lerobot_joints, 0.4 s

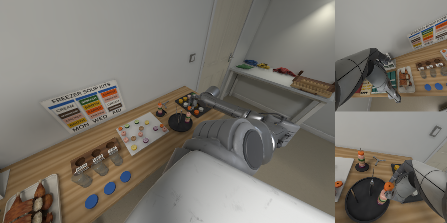R joints -45 53 33 110 53 -46 44, 286 -741 184, 22 19 -96, 66 -75 0, 16, tips 15 28 134, 16 73 135, 7 48 71, -11 45 63. L joints 112 67 -61 113 -87 97 -108, 473 118 636, 0 0 -100, -100 0 0, 104, tips 9 10 133, 25 -112 135, 6 -113 135, -11 -113 131. Torso joints 920. Base. Head -59 43. Camera 95 -74 764, 37 -63 -68, -86 -51 0
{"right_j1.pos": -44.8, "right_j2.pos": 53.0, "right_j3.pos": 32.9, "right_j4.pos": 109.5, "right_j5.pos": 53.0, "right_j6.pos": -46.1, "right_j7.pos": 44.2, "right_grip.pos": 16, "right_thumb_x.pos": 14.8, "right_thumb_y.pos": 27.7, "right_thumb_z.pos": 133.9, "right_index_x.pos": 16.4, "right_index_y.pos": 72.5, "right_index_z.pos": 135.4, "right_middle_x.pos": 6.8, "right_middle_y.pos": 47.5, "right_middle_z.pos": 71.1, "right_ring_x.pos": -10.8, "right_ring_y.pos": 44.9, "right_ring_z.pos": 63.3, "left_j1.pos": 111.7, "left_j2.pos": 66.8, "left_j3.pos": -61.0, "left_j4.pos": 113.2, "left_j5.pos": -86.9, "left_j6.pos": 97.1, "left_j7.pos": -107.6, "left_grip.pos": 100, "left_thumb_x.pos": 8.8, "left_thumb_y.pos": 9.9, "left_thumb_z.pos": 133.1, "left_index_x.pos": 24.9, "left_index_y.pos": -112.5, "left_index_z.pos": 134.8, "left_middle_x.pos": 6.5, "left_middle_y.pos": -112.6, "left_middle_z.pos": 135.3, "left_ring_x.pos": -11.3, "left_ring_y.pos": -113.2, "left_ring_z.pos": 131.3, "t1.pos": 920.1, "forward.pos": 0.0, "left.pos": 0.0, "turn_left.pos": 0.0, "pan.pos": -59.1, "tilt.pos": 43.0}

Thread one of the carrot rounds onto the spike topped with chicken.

{"right_j1.pos": -44.3, "right_j2.pos": 52.5, "right_j3.pos": 32.1, "right_j4.pos": 109.2, "right_j5.pos": 52.3, "right_j6.pos": -45.8, "right_j7.pos": 44.1, "right_grip.pos": 1, "right_thumb_x.pos": 14.0, "right_thumb_y.pos": 32.7, "right_thumb_z.pos": 132.9, "right_index_x.pos": 16.9, "right_index_y.pos": 68.2, "right_index_z.pos": 134.5, "right_middle_x.pos": 6.8, "right_middle_y.pos": 47.5, "right_middle_z.pos": 72.1, "right_ring_x.pos": -10.8, "right_ring_y.pos": 45.6, "right_ring_z.pos": 62.7, "left_j1.pos": 111.7, "left_j2.pos": 66.8, "left_j3.pos": -61.0, "left_j4.pos": 113.2, "left_j5.pos": -86.9, "left_j6.pos": 97.1, "left_j7.pos": -107.6, "left_grip.pos": 100, "left_thumb_x.pos": 8.8, "left_thumb_y.pos": 9.9, "left_thumb_z.pos": 133.1, "left_index_x.pos": 24.9, "left_index_y.pos": -112.5, "left_index_z.pos": 134.8, "left_middle_x.pos": 6.5, "left_middle_y.pos": -112.6, "left_middle_z.pos": 135.3, "left_ring_x.pos": -11.3, "left_ring_y.pos": -113.2, "left_ring_z.pos": 131.3, "t1.pos": 920.1, "forward.pos": -0.1, "left.pos": 0.1, "turn_left.pos": 0.0, "pan.pos": -59.1, "tilt.pos": 43.0}
